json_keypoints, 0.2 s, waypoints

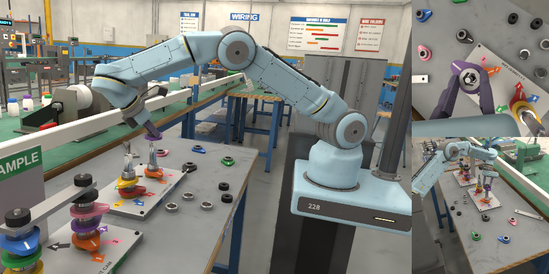R 239 -519 162, -48 43 -76, 67 75 0, 34. Camera 1038 -144 404, -93 -26 -27, -28 96 6
{"arm": {"points": [297.3, -570.5, 253.5, 221.2, -538.9, 162.1, 257.4, -498.4, 162.1]}}

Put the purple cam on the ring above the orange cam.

{"arm": {"points": [298.3, -570.8, 249.0, 224.9, -535.0, 158.5, 254.1, -502.4, 158.3]}}
